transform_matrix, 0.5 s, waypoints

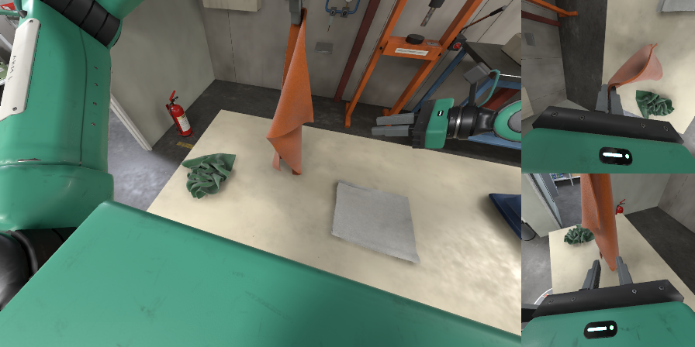R 556 -165 1199, 32 80 -51, 95 -29 13, 30. L 634 96 1382, 50 -6 -86, -86 9 -50, 3. Base. Head 17 54. Camera 125 20 1491, 55 17 -82, 30 -95 0
right matrix: 0.042 0.948 0.315 0.556 0.523 -0.290 0.801 -0.165 0.851 0.131 -0.508 1.199; gripper: 0.030
left matrix: -0.105 -0.860 0.499 0.634 -0.994 0.087 -0.060 0.096 0.008 -0.502 -0.865 1.382; gripper: 0.003
base: 0.000 0.000 0.000
head: 0.302 0.951

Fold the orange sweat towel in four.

right matrix: 0.052 0.987 0.150 0.556 0.446 -0.158 0.881 -0.127 0.894 0.021 -0.448 1.185
left matrix: -0.198 -0.857 0.476 0.637 -0.979 0.196 -0.056 0.096 -0.045 -0.477 -0.877 1.361
